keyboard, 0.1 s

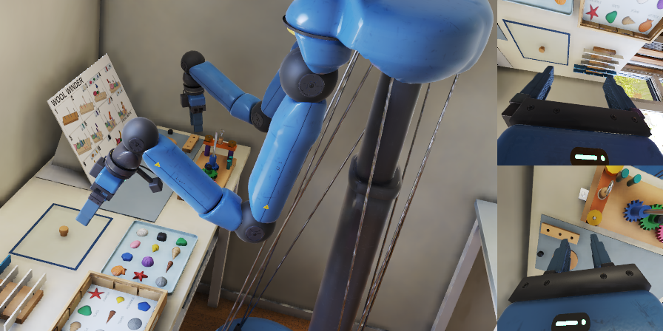R -32 953 1866, 15 99 5, 29 1 -96, 39. L -223 823 1155, -42 90 9, -20 0 -98, 94. Base. Camera 1071, 8 50 86, 99 -15 0

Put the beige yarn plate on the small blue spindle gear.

R> a10 f3 w4 i1 q7 l2 z4
